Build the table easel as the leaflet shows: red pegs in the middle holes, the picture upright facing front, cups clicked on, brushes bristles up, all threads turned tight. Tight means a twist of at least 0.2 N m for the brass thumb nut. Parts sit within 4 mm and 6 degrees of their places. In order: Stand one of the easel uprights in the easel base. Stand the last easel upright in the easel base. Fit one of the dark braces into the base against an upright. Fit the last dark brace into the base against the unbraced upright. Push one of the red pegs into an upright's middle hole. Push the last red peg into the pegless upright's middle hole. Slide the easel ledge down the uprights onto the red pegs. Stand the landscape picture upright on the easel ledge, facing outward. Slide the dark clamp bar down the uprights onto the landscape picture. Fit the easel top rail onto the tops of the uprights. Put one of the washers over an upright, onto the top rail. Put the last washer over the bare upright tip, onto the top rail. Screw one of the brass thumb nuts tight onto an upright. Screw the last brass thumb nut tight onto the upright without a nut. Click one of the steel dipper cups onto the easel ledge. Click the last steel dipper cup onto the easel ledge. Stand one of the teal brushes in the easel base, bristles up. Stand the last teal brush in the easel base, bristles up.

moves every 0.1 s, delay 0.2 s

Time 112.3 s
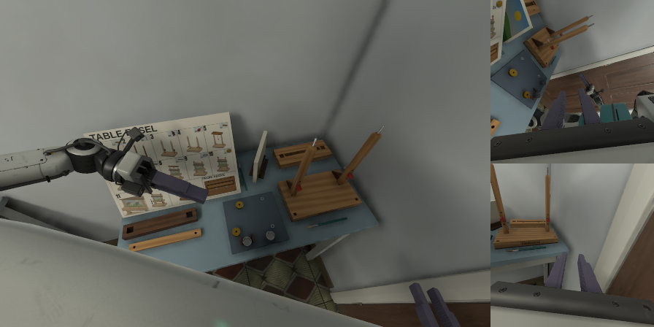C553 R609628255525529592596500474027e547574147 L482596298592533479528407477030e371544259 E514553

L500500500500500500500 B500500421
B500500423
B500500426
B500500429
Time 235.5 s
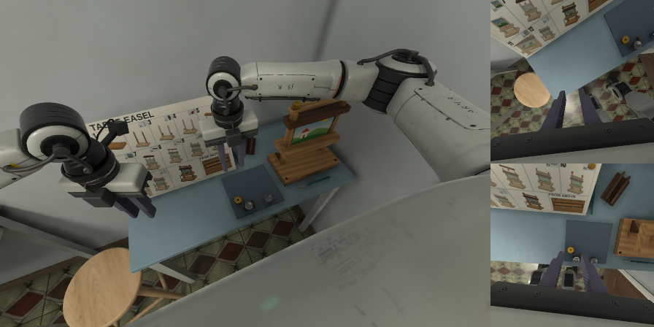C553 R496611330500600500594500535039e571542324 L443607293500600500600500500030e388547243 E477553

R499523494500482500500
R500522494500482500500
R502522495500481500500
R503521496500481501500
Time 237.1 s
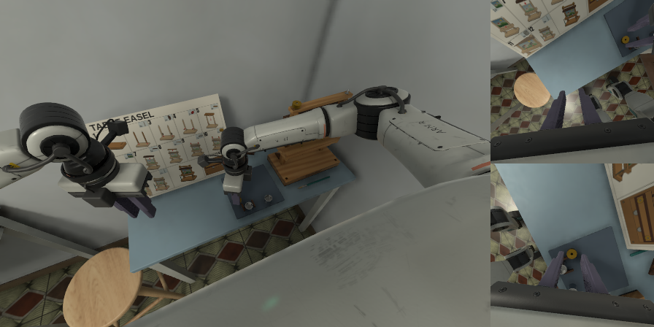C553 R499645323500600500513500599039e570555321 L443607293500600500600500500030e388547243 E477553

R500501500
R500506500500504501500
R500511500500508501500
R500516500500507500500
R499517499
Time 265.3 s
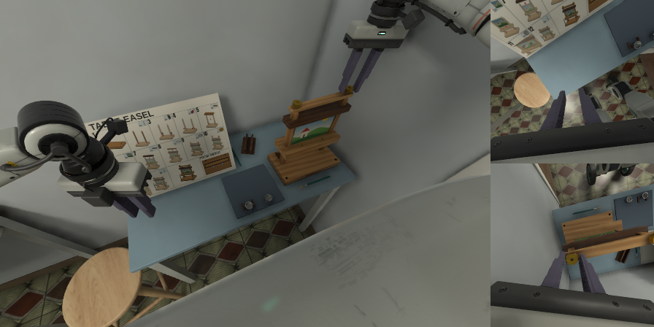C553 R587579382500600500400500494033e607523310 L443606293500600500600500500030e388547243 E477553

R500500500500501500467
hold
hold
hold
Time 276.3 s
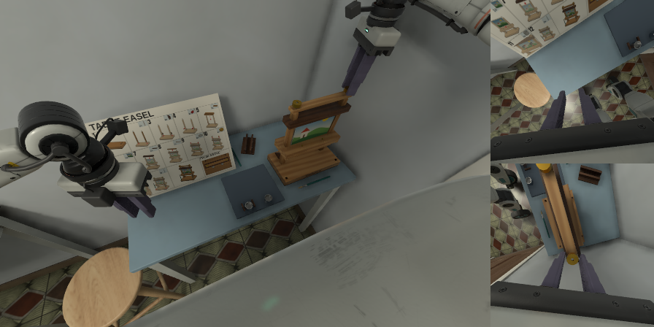C553 R587579382500600500493500600033e607522310 L443607293500600500600500500030e388547243 E477553

R500500500500447500500
R500500500500448500500e499498501
R500500500500448500500
R500500500500447500500
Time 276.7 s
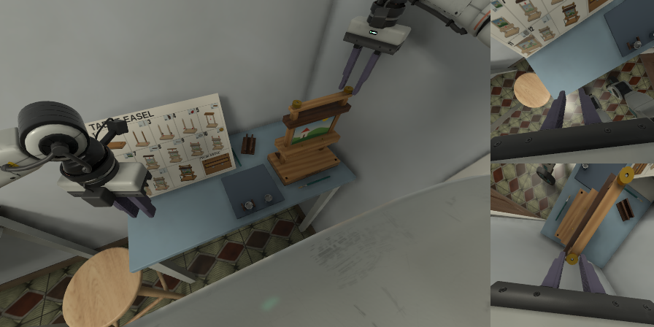C553 R587579382500600500422500563033e607523310 L443607293500600500600500500030e388547243 E477553

R500500500500459499500
R500500500500481499500
hold
hold
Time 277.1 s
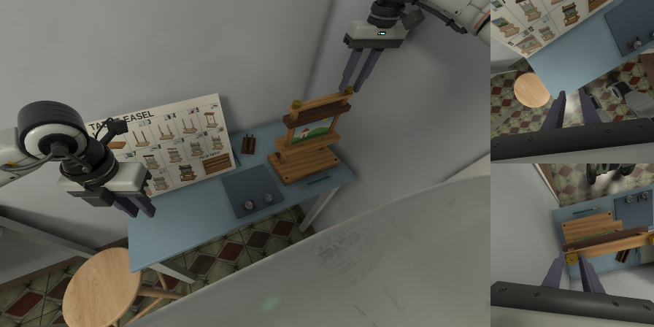C553 R587579382500600500400500494033e607523310 L443606293500600500600500500030e388547243 E477553

R500500500500500500467
hold
hold
hold
hold
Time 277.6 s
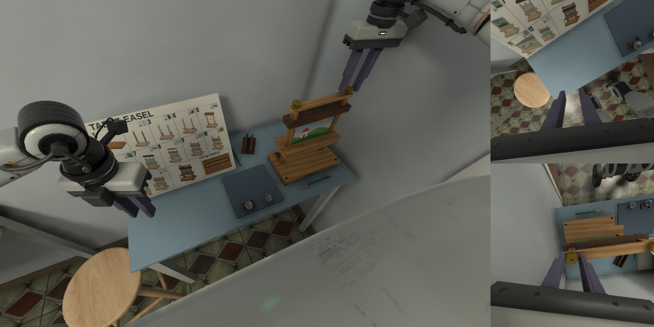C553 R587579382500600500401500490033e607523310 L443606293500600500600500500030e388547243 E477553

hold
R500500500500513500500
R500500500500534500500
R500500500500548500500
R500500500500552500500e500496499
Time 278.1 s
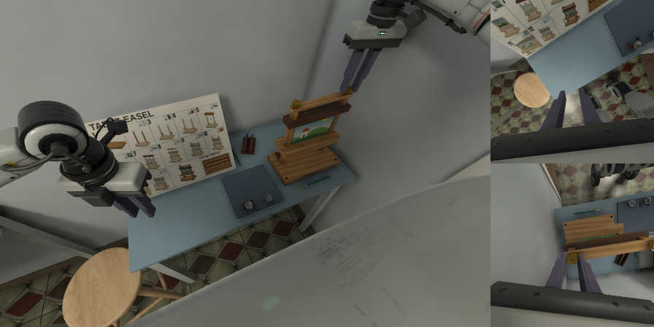C553 R587579382500600500400500492025e607523310 L443606293500600500600500500030e388547243 E477553

R500500500500553500500
R500500500500553500500
R500500500500553500500
R500500500500553500500
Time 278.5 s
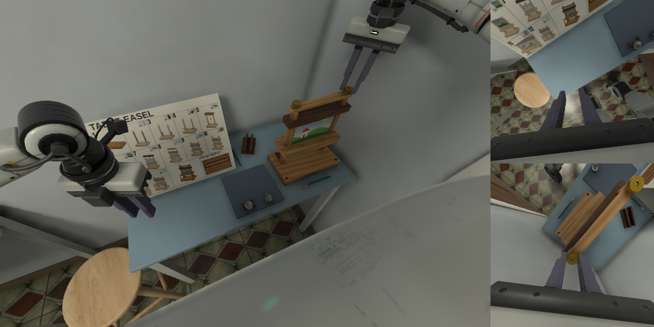C553 R587579382500600500427500568025e607522310 L443606293500600500600500500030e388547243 E477553

R500500500500552500500
R500500500500552500500
R500500500500553500500
R500500499500553500500
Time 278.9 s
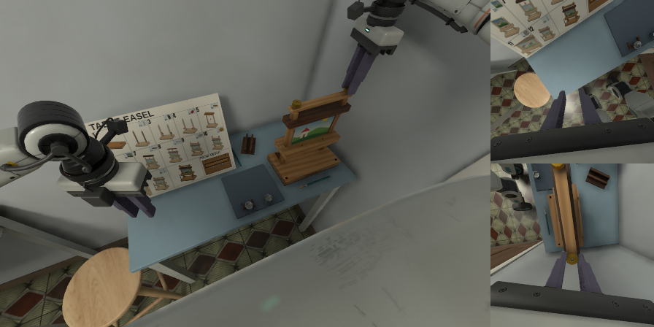C553 R587579382500600500499500600025e607522310 L443606293500600500600500500030e388547243 E477553

R500500499500553500500
R500500500500553500500e500496499
R500500500500553500500
R500500500500553500500
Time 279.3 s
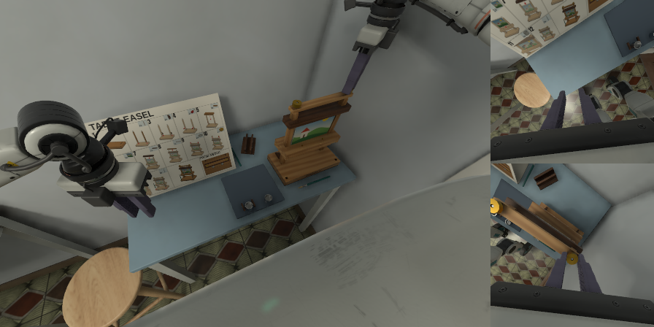C553 R587579382500600500572500569025e607523310 L443606293500600500600500500030e388547243 E477553

R500500500500552500500
R500500500500552500500
R499500500500541500500
R499500500500519500500
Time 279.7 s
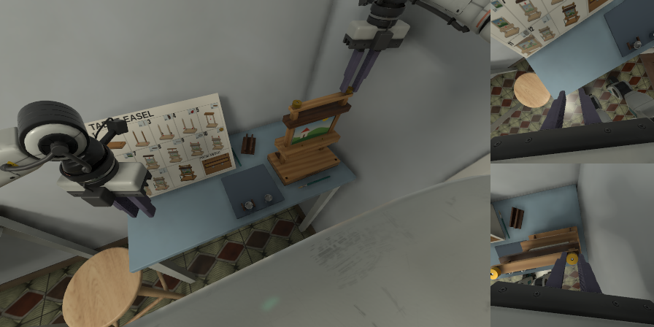C553 R587579382500600500600500495025e607522310 L443606293500600500600500500030e388547243 E477553

R499500499500505500500
hold
hold
R499500500
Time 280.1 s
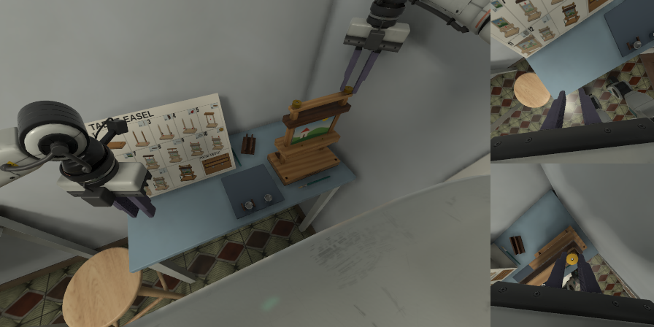C553 R587579382500600500591500459025e607522310 L443606293500600500600500500030e388547243 E477553

R499500500499499500510
R499500500499499500508
R499500499500500500500
hold
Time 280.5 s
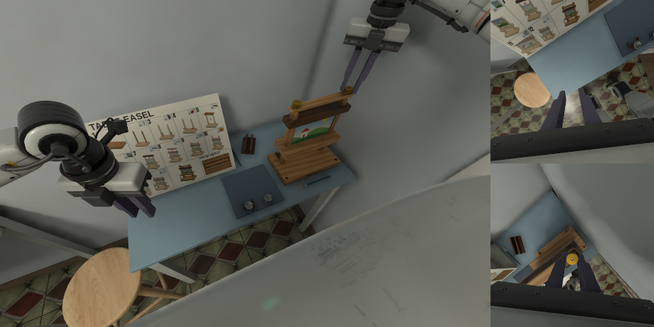C553 R587579382500600500591500459025e607522310 L443606293500600500600500500030e388547243 E477553

hold
hold
R501500501500488500500
R501500500500467500500
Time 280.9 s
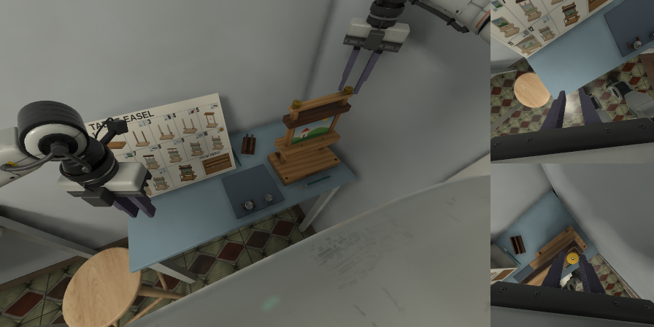C553 R587579382500600500591500459033e607522310 L443606293500600500600500500030e388547243 E477553

R500500500500453500500
R500500500500450500500
R500500500500450500500
R500500500500449500500e499496501
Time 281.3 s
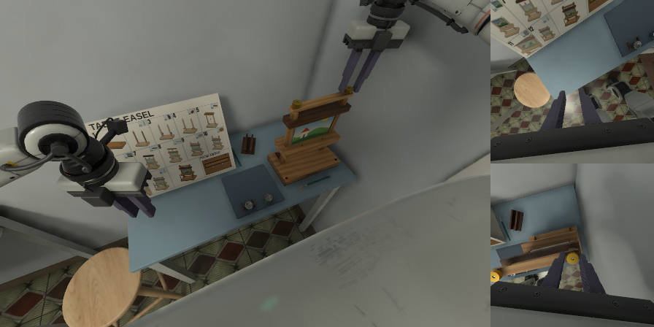C553 R587579382500600500599500510033e607522310 L443606293500600500600500500030e388547243 E477553

R500500500500449500500
R500499500500449500500
R501500500500461500500
R500500500500482500500
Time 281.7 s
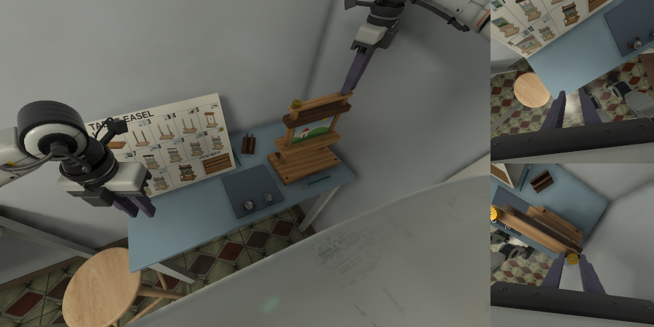C553 R587579382500600500563500577033e607521310 L443606293500600500600500500030e388547243 E477553

hold
hold
R500500500500500500467
hold
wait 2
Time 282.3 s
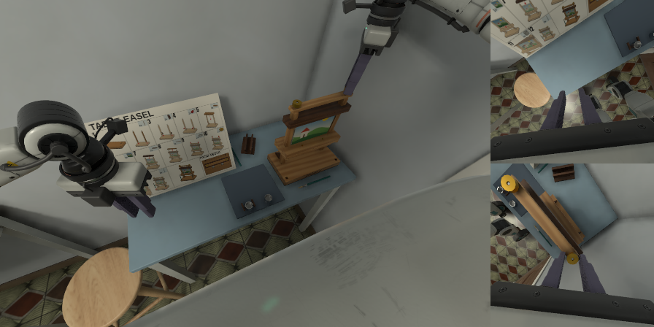C553 R587579382500600500541500591033e607522310 L443606293500600500600500500030e388547243 E477553

hold
hold
R500500500500509500500
R500500500500525500500
